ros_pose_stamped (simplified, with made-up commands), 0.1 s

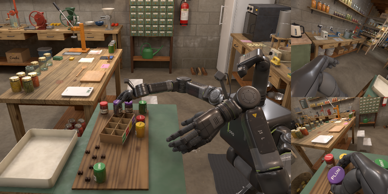R 484 -632 163, 67 -22 -71, -31 -95 0, 49, tips 15 14 124, 24 77 125, 6 78 125, -10 43 55, -22 41 51. L 482 171 446, 57 -57 -59, -73 -68 -5, 96, tips 15 12 123, 21 -106 124, 4 -106 125, -13 -107 122, -28 -104 102. Base. Camera 789 739 871, -30 -85 -43, -94 33 0
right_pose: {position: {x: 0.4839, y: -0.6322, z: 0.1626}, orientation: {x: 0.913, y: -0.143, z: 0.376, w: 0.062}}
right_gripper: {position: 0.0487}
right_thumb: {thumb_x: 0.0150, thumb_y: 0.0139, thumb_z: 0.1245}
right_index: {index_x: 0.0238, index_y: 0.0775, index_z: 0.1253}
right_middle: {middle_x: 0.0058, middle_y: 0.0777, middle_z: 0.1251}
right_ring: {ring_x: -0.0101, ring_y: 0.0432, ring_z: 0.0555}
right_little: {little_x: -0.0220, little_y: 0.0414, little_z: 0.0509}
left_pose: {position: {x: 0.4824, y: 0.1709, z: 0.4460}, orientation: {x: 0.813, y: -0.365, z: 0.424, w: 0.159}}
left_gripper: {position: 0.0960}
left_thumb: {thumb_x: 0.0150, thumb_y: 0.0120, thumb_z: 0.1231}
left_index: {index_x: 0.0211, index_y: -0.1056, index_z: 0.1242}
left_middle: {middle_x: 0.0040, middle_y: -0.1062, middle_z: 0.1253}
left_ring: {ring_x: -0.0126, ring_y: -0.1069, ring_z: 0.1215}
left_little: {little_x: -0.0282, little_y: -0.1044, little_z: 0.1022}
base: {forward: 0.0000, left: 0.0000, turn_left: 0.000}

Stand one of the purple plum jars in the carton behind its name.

right_pose: {position: {x: 0.4833, y: -0.6333, z: 0.1599}, orientation: {x: 0.913, y: -0.143, z: 0.377, w: 0.062}}
right_gripper: {position: 0.0339}
right_thumb: {thumb_x: 0.0181, thumb_y: 0.0438, thumb_z: 0.1174}
right_index: {index_x: 0.0220, index_y: 0.0620, index_z: 0.1225}
right_middle: {middle_x: 0.0063, middle_y: 0.0631, middle_z: 0.1213}
right_ring: {ring_x: -0.0102, ring_y: 0.0435, ring_z: 0.0552}
right_little: {little_x: -0.0213, little_y: 0.0416, little_z: 0.0516}
left_pose: {position: {x: 0.4823, y: 0.1708, z: 0.4459}, orientation: {x: 0.813, y: -0.365, z: 0.425, w: 0.159}}
base: {forward: -0.0001, left: -0.0001, turn_left: 0.000}
